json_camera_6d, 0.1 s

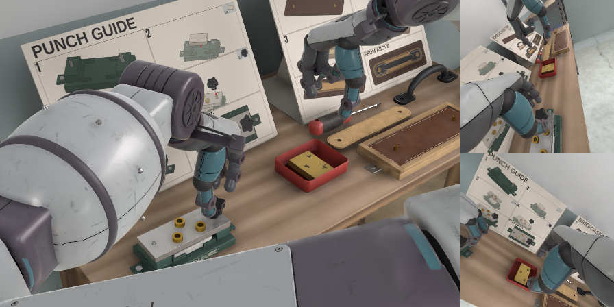R 159 -91 994, -2 81 59, -60 -48 64, 35, tips 21 20 153, 22 96 155, 9 54 93. L -25 59 931, -3 81 59, -38 54 -76, 43, tips 27 -26 153, 34 -91 155, 8 -89 154. Camera 1442, 2 -81 -59
{"right": {"position": [0.159, -0.091, 0.994], "rotation": [-0.798, 0.344, -0.495, -0.602, -0.482, 0.636], "gripper": 0.035, "thumb": [0.021, 0.020, 0.153], "index": [0.022, 0.096, 0.155], "middle": [0.009, 0.054, 0.093]}, "left": {"position": [-0.025, 0.059, 0.931], "rotation": [0.926, 0.240, -0.291, -0.376, 0.536, -0.756], "gripper": 0.043, "thumb": [0.027, -0.026, 0.153], "index": [0.034, -0.091, 0.155], "middle": [0.008, -0.089, 0.154]}}

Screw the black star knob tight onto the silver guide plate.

{"right": {"position": [0.159, -0.090, 0.994], "rotation": [-0.798, 0.344, -0.495, -0.603, -0.482, 0.636], "gripper": 0.035, "thumb": [0.021, 0.020, 0.153], "index": [0.022, 0.096, 0.155], "middle": [0.009, 0.054, 0.092]}, "left": {"position": [-0.030, 0.030, 0.899], "rotation": [0.927, 0.238, -0.291, -0.375, 0.534, -0.758], "gripper": 0.060, "thumb": [0.022, -0.019, 0.153], "index": [0.034, -0.097, 0.155], "middle": [0.009, -0.099, 0.154]}}
